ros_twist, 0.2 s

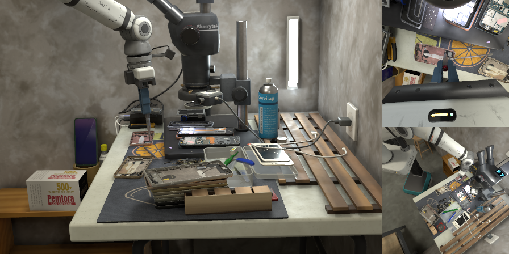R 67 726 99, 4 5 -100, 91 -41 2, 10. Camera 1230 -196 450, -70 66 -27, 69 72 -4

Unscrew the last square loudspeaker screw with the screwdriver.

twist: {linear: {x: 0.004, y: 0.000, z: 0.001}, angular: {x: -0.06, y: -0.09, z: 2.04}}
gripper: {position: 0.001}
